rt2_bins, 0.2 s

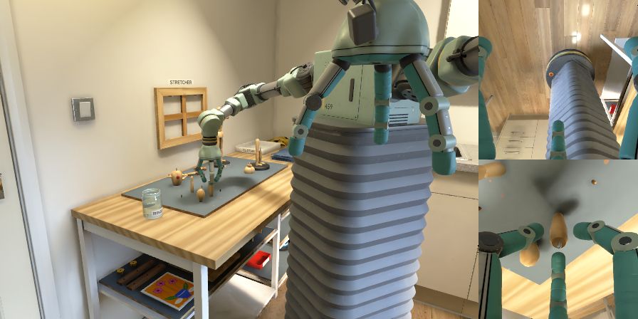R 369 -432 85, 0 1 -100, -76 65 1, 37, tips 0 -26 147, 24 14 146, -22 13 147. L 454 473 406, 0 1 -100, 91 -42 -1, 142, tips 0 82 147, 71 -41 147, -71 -41 147. Base. Camera 722 735 475, -37 -90 -24, -92 38 0

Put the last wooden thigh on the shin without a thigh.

0 128 128 127 128 128 128 205 128 130 128 126 127 128 130 127 128 128 128 128 128 128 128 0 128 128 128 128 128 128 128 128 128 128 128 128
